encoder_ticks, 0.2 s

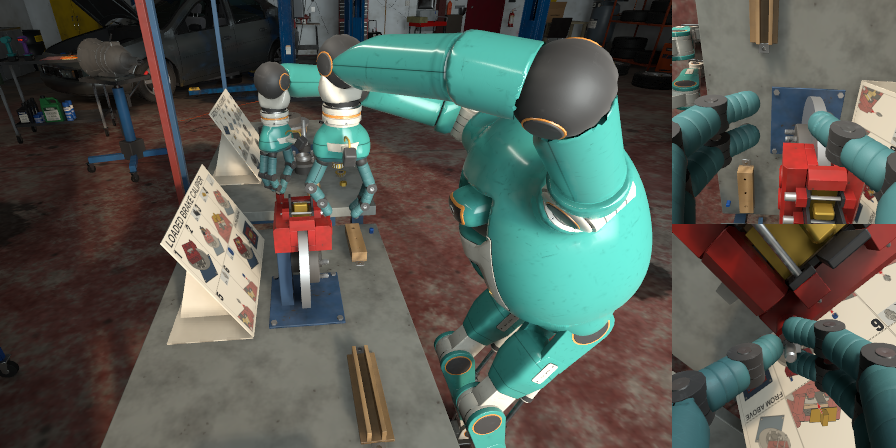R joints 121 46 -74 71 102 -99 2, 575 -91 292, 0 1 -100, 62 78 0, 0, tips 0 -9 145, 12 7 146, -12 9 146. L joints 154 68 -111 101 -52 86 54, 460 169 363, 1 0 -100, 100 1 1, 30, tips 0 24 145, 12 -23 147, -12 -23 147. Torso joints 419. Base. Camera 525 795 686, -8 -87 -49, -100 9 -1
3421,2567,1205,2857,3211,919,2069,0,0,-9,145,12,7,146,-12,9,146,3802,2825,790,3194,1451,3026,2664,30,0,24,145,12,-23,147,-12,-23,147,419,0,0,2048

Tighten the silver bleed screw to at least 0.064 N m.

3429,2569,1191,2859,3219,927,2393,0,0,1,140,12,0,142,-12,0,142,3802,2825,791,3193,1452,3026,2664,30,0,24,145,12,-23,147,-12,-23,147,419,0,0,2048
